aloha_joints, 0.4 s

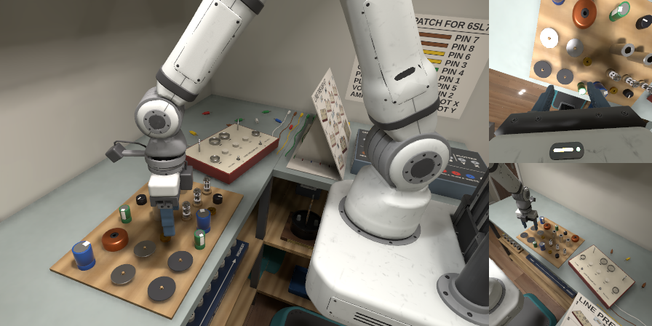R joints -26 24 122 0 34 -1, 452 190 129, 0 -1 -100, 45 -89 0, 64. Torso joints 521. Base. Camera 173 557 537, 29 -80 -52, -93 -37 6
[-0.453, 0.427, 2.127, -0.008, 0.594, -0.009, 0.58, 0.521, 0.000, 0.000, 0.000]

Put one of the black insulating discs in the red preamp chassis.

[-0.488, 0.551, 2.190, -0.003, 0.402, -0.100, 0.58, 0.521, 0.000, 0.000, 0.000]
